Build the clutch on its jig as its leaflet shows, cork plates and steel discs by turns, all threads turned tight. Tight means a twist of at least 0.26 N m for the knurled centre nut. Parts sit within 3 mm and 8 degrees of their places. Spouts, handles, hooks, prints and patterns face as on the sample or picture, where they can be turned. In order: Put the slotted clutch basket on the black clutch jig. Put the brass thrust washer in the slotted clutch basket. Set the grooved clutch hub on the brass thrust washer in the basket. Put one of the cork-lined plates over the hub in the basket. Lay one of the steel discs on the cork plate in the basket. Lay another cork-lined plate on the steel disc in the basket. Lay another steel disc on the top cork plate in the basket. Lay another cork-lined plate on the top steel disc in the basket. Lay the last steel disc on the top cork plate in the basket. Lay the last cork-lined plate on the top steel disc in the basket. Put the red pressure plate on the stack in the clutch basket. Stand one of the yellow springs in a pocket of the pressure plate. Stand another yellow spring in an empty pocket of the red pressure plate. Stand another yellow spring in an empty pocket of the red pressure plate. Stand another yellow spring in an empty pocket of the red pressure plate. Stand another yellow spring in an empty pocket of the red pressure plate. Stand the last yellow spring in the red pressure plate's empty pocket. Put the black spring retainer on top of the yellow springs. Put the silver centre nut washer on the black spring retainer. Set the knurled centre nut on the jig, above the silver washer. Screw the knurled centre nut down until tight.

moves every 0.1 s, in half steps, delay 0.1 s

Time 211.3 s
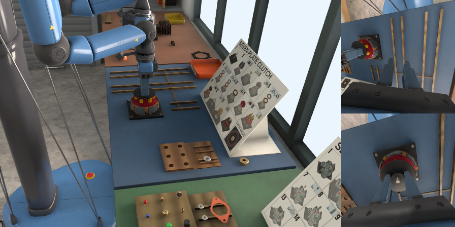C535 R482656508499600499484501599031e422593456 L475638559497594466507534594024e400593560

R500500500
hold
hold
R500500500500500500510
hold
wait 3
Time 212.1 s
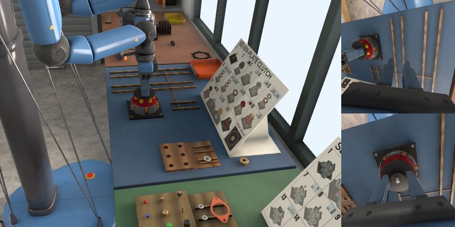C535 R482656508499600499484501599041e422593456 L475638559497594466507534594024e400593560

hold
R500500500500500500460
hold
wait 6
R498498499
R498496499
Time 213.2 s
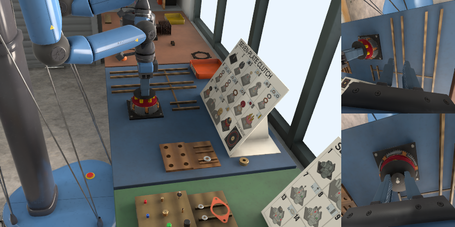C535 R482656508499600499484501599031e422593457 L475638559497594466507534594024e400593560

hold
R500500500
hold
R500502500
hold
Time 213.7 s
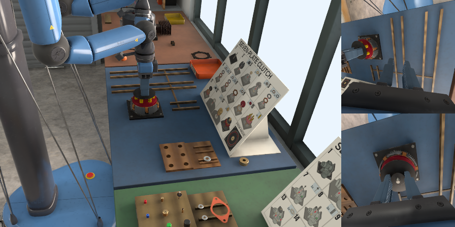C535 R482656507499600499484501599031e422593456 L475638559497594466507534594024e400593560

R500500500
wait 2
R500498500
R500496500
hold
R502500501
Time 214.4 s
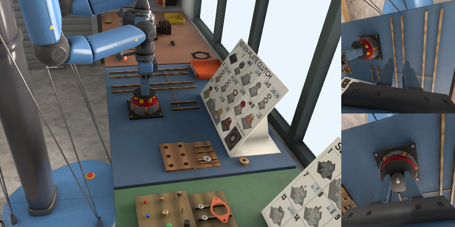C535 R482656507499600499484501599031e422593456 L475638559497594466507534594024e400593560

hold
R500500500
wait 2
R498498499
R498496499
hold
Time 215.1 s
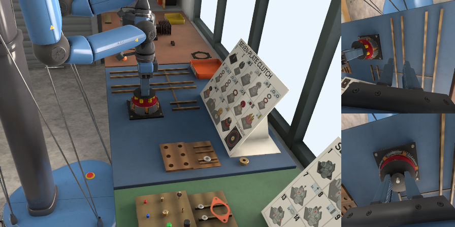C535 R482656507499600499484501599031e422593456 L475638559497594466507534594024e400593560

R500500500
R500502500
hold
R500500500
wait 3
R500500500500500500510
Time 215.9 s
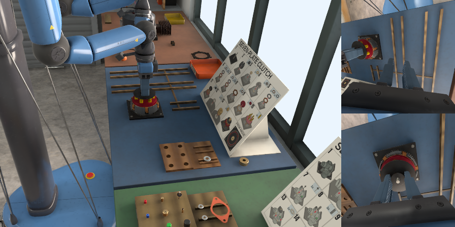C535 R482656508499600499484501599031e422593456 L475638559497594466507534594024e400593560

hold
hold
hold
hold
hold
R501488498
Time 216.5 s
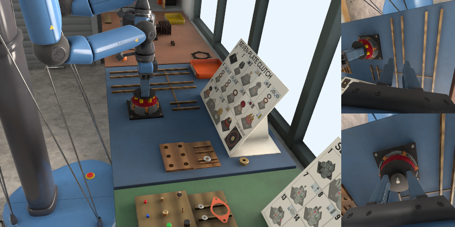C535 R482656508499600499484501599041e422593456 L475638559497594466507534594024e400593560

R502476496
R507462488500500500497
R516456478500500500497
R530470461
R544492443
